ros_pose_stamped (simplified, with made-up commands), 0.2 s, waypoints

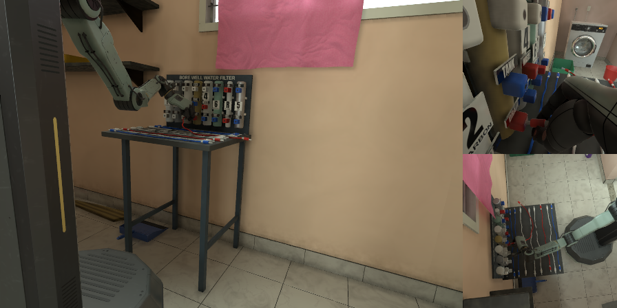R 802 -58 793, 49 -13 -86, -25 -97 0, 0, tips 19 50 146, 23 64 148, 8 54 76, -13 52 67. Base. Camera -565 -648 887, 95 23 -20, 24 -97 5
pose: {position: {x: 0.8018, y: -0.0576, z: 0.7930}, orientation: {x: 0.957, y: -0.121, z: 0.263, w: 0.036}}
gripper: {position: 0.0000}
thumb: {thumb_x: 0.0191, thumb_y: 0.0505, thumb_z: 0.1460}
index: {index_x: 0.0225, index_y: 0.0635, index_z: 0.1478}
middle: {middle_x: 0.0083, middle_y: 0.0540, middle_z: 0.0758}
ring: {ring_x: -0.0135, ring_y: 0.0518, ring_z: 0.0668}
base: {forward: 0.0000, left: 0.0000, turn_left: 0.000}

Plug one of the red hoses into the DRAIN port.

pose: {position: {x: 0.8049, y: -0.0575, z: 0.7951}, orientation: {x: 0.956, y: -0.119, z: 0.266, w: 0.035}}
gripper: {position: 0.0005}
thumb: {thumb_x: 0.0209, thumb_y: 0.0604, thumb_z: 0.1426}
index: {index_x: 0.0246, index_y: 0.0523, index_z: 0.1433}
middle: {middle_x: 0.0082, middle_y: 0.0535, middle_z: 0.0762}
ring: {ring_x: -0.0135, ring_y: 0.0513, ring_z: 0.0674}
base: {forward: 0.0001, left: 0.0000, turn_left: 0.000}
